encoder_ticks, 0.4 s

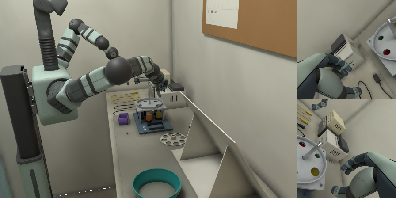R joints 131 49 56 111 28 -5 -65, 536 -116 197, 19 18 -97, 68 68 26, 36, tips 13 15 104, 20 63 105, 6 63 105, -9 34 55. L joints 148 26 53 124 57 -1 2, 469 121 197, 1 0 -100, -100 1 -1, 35, tips 12 -15 105, 20 -63 105, 6 -63 105, -9 -34 55. Torso joints 711. Base. Camera 16 -1230 620, 35 87 -35, 92 -39 -5
3538,2601,2680,3311,2366,1987,1309,36,13,15,104,20,63,105,6,63,105,-9,34,55,3734,2342,2651,3455,2696,2037,2068,35,12,-15,105,20,-63,105,6,-63,105,-9,-34,55,711,0,0,2048

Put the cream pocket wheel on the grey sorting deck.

3536,2601,2679,3308,2365,1985,1307,35,12,15,104,20,63,105,6,64,105,-9,34,55,3731,2339,2651,3452,2695,2036,2067,36,12,-15,104,20,-64,105,6,-63,105,-9,-34,55,711,13,69,1957
